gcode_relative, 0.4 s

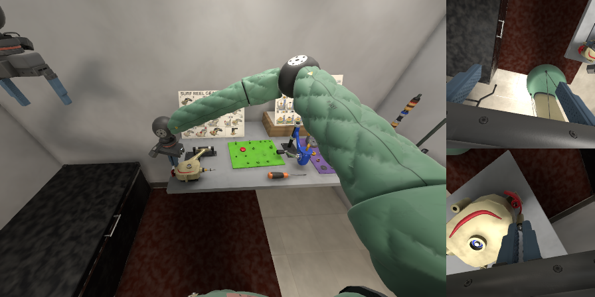R 656 196 883, 0 0 -100, 34 94 0, 8. L 603 498 1234, 0 0 -100, 0 -100 0, 110. Base. Head -4 41. Camera 129 -1 1429, 75 -5 -66, -7 -100 0

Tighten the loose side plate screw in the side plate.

T1 G91 G1 X0.0 Y-0.3 Z-0.1 A-0.1 B0.2 C-46.0 S0.0
T2 G91 G1 X-0.4 Y0.0 Z0.1
